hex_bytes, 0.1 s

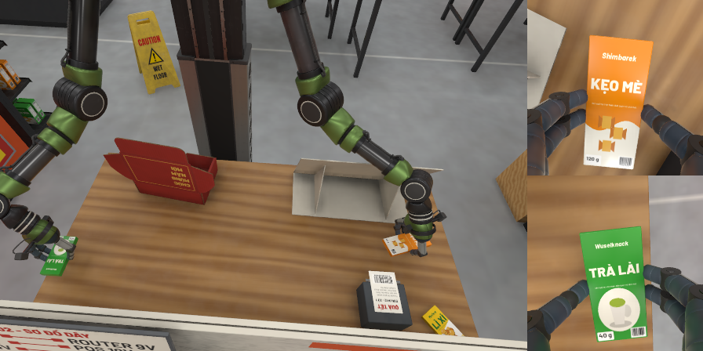R -592 881 361, -2 99 -14, -100 -1 7, 52, tips 0 -34 145, 12 35 147, -12 36 146. L 476 879 415, 13 99 5, 27 1 -96, 53, tips 0 34 145, 12 -36 147, -12 -36 147. Base. Camera 955, 2 80 61, 100 -2 0

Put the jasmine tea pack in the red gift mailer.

805800804800800800B3F8008008008008008008008008007FC8047F6800800800B2D800800800800800800800800800800800800
